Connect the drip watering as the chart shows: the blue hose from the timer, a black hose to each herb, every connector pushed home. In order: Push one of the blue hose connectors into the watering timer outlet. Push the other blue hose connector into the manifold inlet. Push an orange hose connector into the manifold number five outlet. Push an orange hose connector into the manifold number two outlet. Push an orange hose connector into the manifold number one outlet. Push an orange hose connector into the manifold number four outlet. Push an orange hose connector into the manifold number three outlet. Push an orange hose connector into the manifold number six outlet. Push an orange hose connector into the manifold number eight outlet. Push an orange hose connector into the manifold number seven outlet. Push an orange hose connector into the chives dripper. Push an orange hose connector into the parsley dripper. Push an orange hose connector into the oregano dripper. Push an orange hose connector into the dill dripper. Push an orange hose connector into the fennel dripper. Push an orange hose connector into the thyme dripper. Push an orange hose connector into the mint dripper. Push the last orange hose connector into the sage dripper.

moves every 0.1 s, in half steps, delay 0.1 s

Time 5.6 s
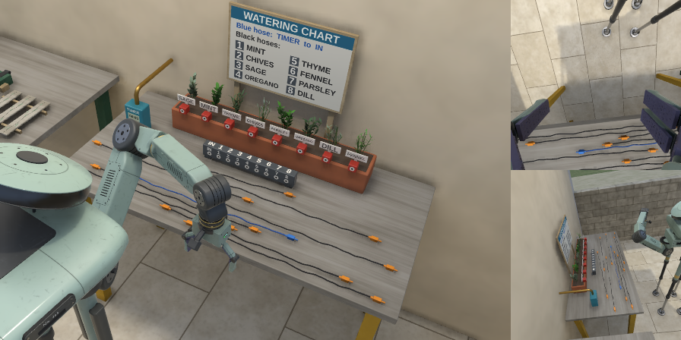C542 R490773459500600500416500554120e433730526

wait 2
R499502496498498500500
R498504489494492501500
R497506483487488502500
R495506476483484503500e491502504
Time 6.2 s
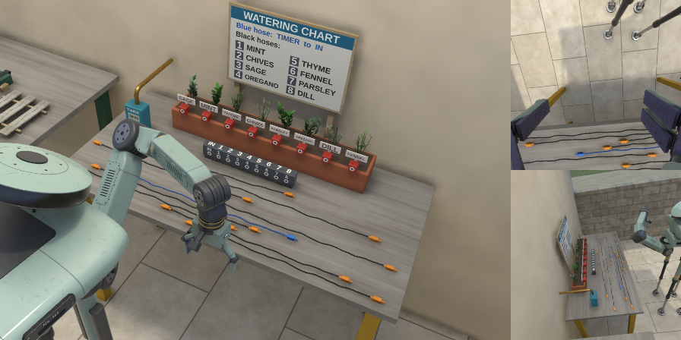C542 R490773457500600497414501551120e433730526

R494506468479478504500e485502505
R493506462474472505500e484504507
R495504456470466508500e484508509
R494500450465460511500e482508511
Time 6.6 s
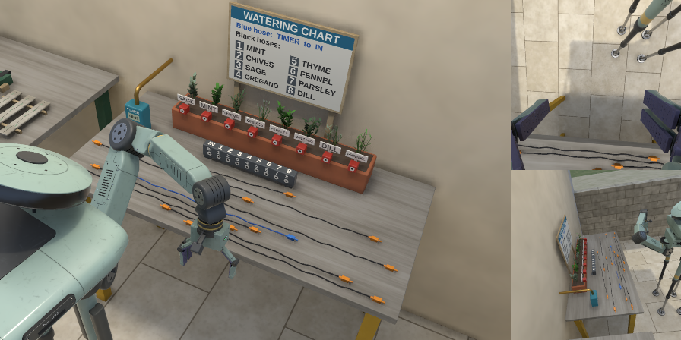C542 R489774450499598481406505535120e430731527

R495494446462456515500e477510512
R497488442458450518500e475512513
R504480442453444523500e471512514
R508470442449440529500
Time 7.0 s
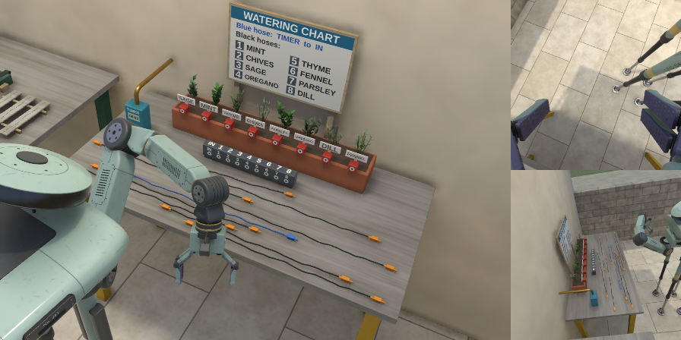C542 R488772437499587450400496495120e424733530

R515460444444434534500
R524450450441428539500
R534442462438426547500
R546434477432424554500
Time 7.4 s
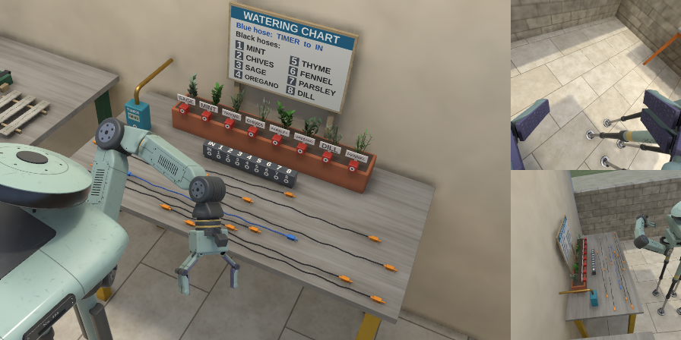C542 R492764427509565425415466460120e419734532

R558430495427420559500
R570428516422418564500
R576436540417420567500
R584444568410418574500
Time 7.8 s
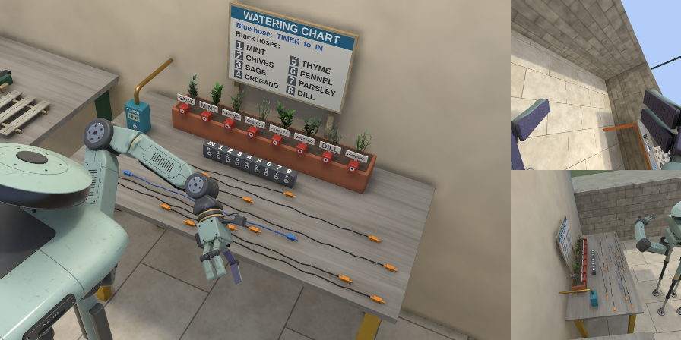C542 R505750427536531412469415457120e410737534

R587458595405418575500
R582476621401418574500
R573500643398418571500
R557526660394418569500e450530506
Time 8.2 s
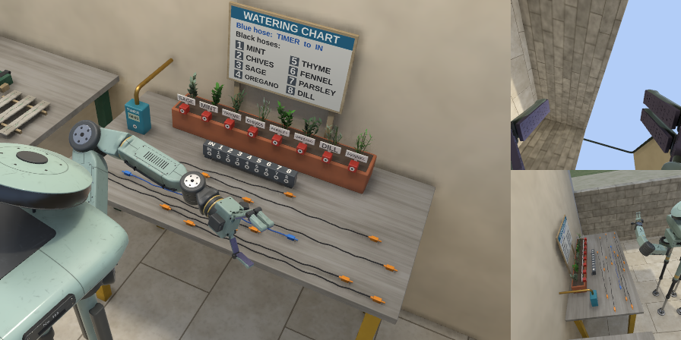C542 R524743452579505439532412535120e397741535

R539552673391416564500e449526502
R513576680390412559500e445522497
R484600678391410554500e444518493
R450624678392406550500e442518486
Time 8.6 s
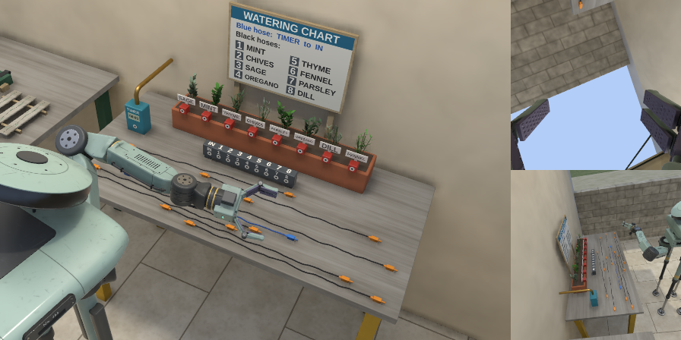C542 R528755484598513483520472594120e388745535

R412644676394400548500
R380642661405408544500
R374614630424432534500
R384578601441454521500
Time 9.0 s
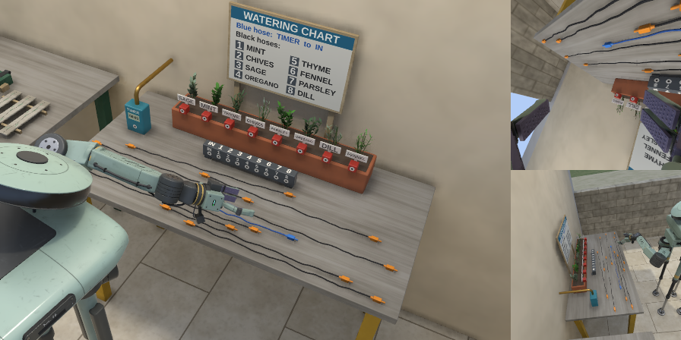C542 R509783519585547524456538582120e373751531

R384558599446458514500e402534441
R367552624440440514500
R355548634440422523500e441504447
R351540621445416528500e469490463
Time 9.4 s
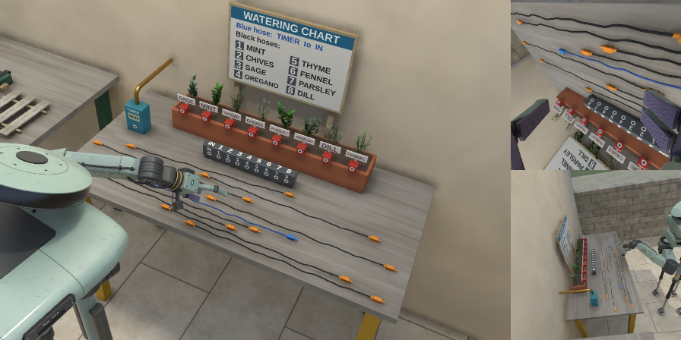C542 R479797545565570530424558529120e349760517

R361526592453420529500e486480477
R372516566460426529500e495478485
R378508549464432527500e496480487
R381502535469436524500e496482487
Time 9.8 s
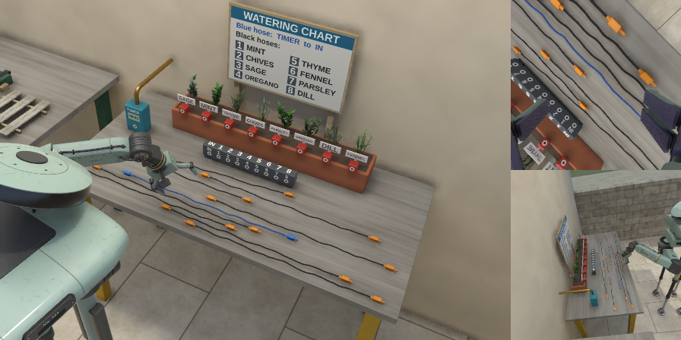C542 R451801561532590531415541467120e346757513

R390496521471440523500e496480487
R396492510473444521500e496482487
R410488502476452520500e500486492
R419486498478456518500e498488491
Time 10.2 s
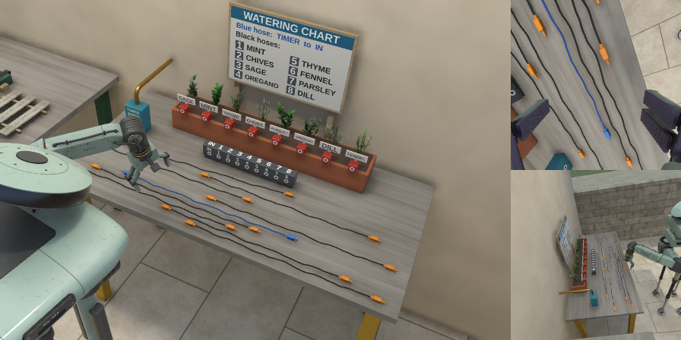C542 R432800563511597522429523434120e345755511

R430486494481462514500e500488492
R442486492485468513500e499490494
R453486492487474512500e501492496
R463488493490480510500e500494498
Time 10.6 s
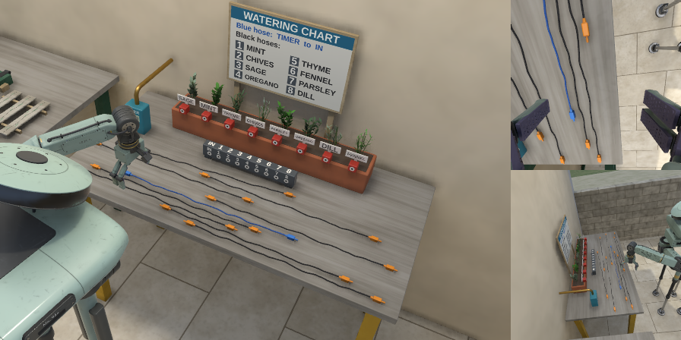C542 R418797562497599510447507415120e344753509

R473490494493486507500e500496498
R482494496495490505500
hold
hold
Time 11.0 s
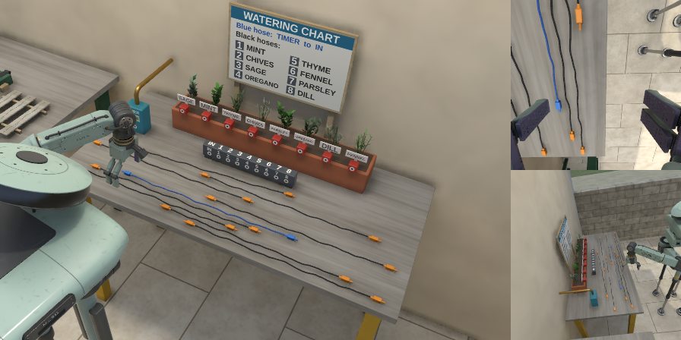C542 R413795561492600504456500410120e344752508

R500500500
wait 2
B502502500
B510508500
R500500500 B521518500
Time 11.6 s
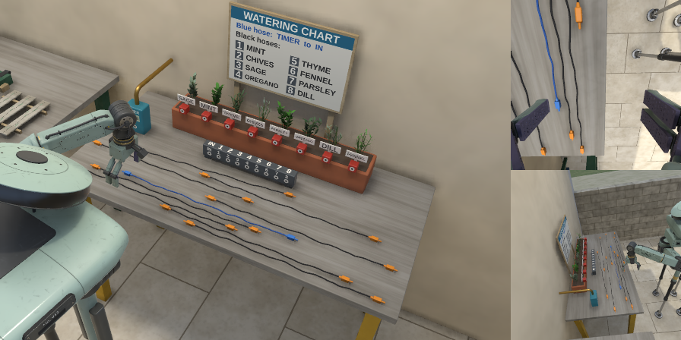C542 R412795561492600504456500410120e344752508

B532527500
B539533500
B540534501
B538533501
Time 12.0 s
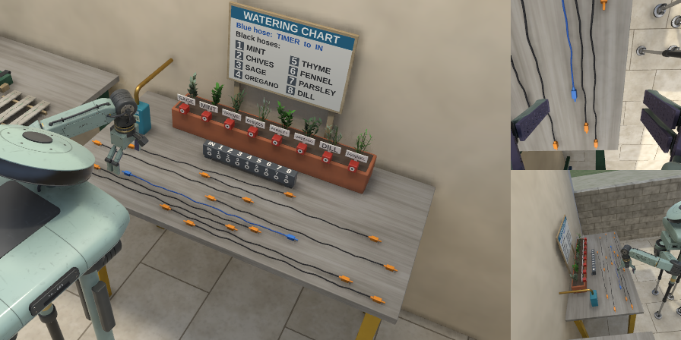C542 R410795581492600504456500410120e342752529

B532527500
B521518500
B510508500
hold
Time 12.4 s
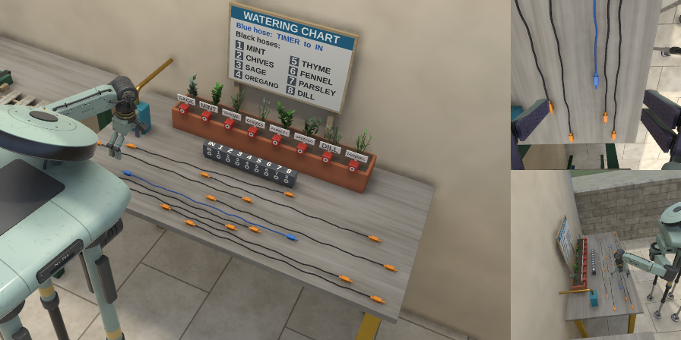C542 R408796595492600504456500410120e340752541

hold
hold
hold
hold
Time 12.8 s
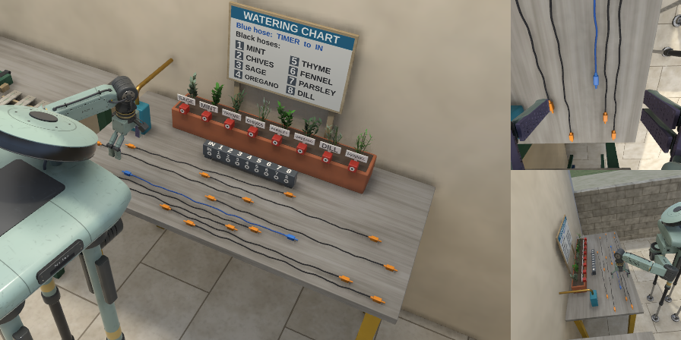C542 R408795594492600504456500410120e340752541

hold
R500516500500500500460
R500534500500500500460
R502560498500500500460
R502576498500500500460
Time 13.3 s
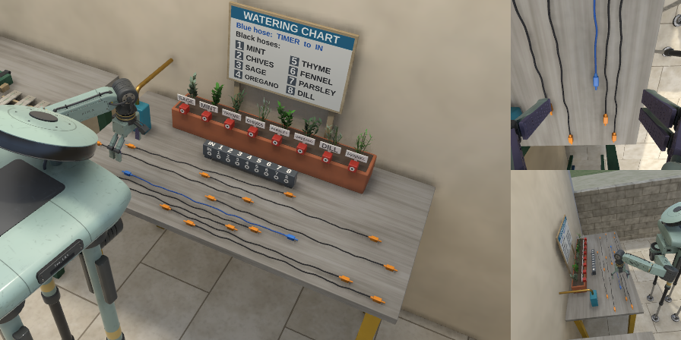C542 R408799594492600504456500410114e339753542

R502570498500500500460e491526502
R500548498500500500460e494518501
R500520500500500500460e494510499
R500506500500500498460
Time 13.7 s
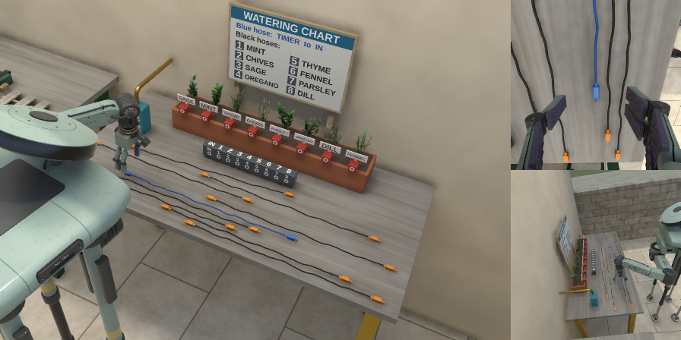C542 R408812594491600504456500410079e338759543

R500502500500500500460
R500500500500500500465
R500500500
hold
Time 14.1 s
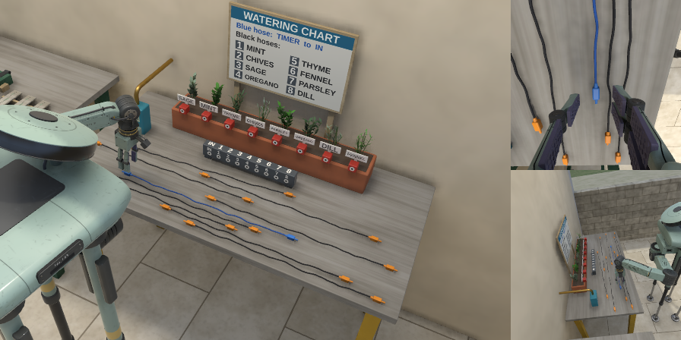C542 R408813594492600504456500410042e338760543

hold
R500516500500498500500
R500532500500496500500
R500540500
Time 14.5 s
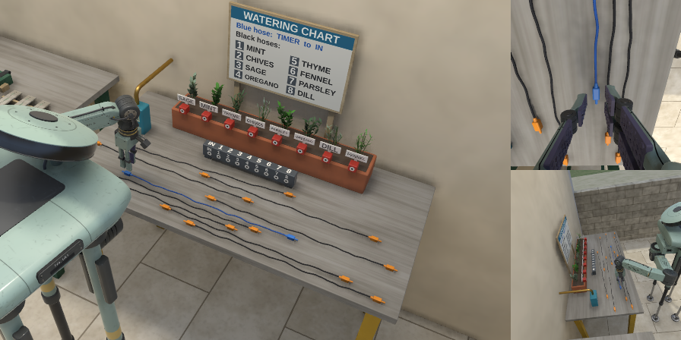C542 R408815594492600504457500410026e337762543

R500536500
R500522498
hold
R500500500
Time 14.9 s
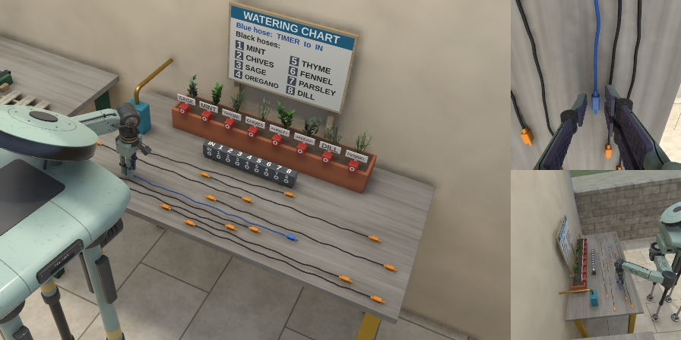C542 R408821594492600504457500410026e337764543

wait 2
R500504500
R500506500
R500508500
R500508500
